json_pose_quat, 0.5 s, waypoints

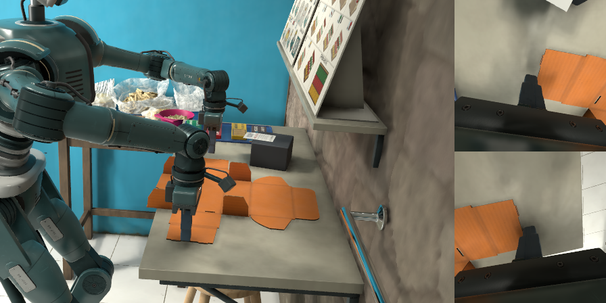R 424 -349 28, 0 -1 -100, -10 -99 1, 0. L 478 178 29, 0 -1 -100, -10 -100 1, 0. Base. Camera 443 -1379 603, 5 94 -35, 100 -3 7
{"right": {"position": [0.424, -0.349, 0.028], "rotation": [0.003, 0.999, -0.051, 0.001], "gripper": 0.000}, "left": {"position": [0.478, 0.178, 0.029], "rotation": [0.005, 0.999, -0.049, -0.002], "gripper": 0.000}, "base": [0.000, 0.000, 0.000]}

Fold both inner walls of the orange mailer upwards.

{"right": {"position": [0.428, -0.352, 0.018], "rotation": [0.005, 0.999, -0.050, 0.003]}, "left": {"position": [0.483, 0.180, 0.019], "rotation": [0.001, 0.999, -0.050, 0.002]}}
